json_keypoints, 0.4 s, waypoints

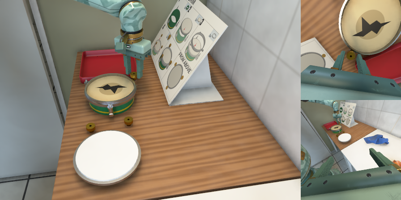R 361 -187 276, 35 81 -47, 94 -34 11, 110. L 503 550 79, 1 2 -100, -86 52 0, 36. Base. Camera 570 -142 504, -1 79 -62, 100 2 0
{"right": {"points": [319.3, -284.1, 332.3, 300.0, -164.8, 268.8, 421.6, -208.4, 283.1]}, "left": {"points": [502.1, 548.1, 198.9, 478.8, 564.9, 79.0, 526.9, 535.8, 78.8]}, "base": [0.0, 0.0, 0.000]}

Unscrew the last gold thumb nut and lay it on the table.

{"right": {"points": [319.1, -284.0, 332.3, 299.9, -164.8, 268.8, 421.5, -208.4, 283.1]}, "left": {"points": [501.7, 548.7, 198.3, 487.4, 560.1, 78.4, 517.5, 541.8, 78.3]}}
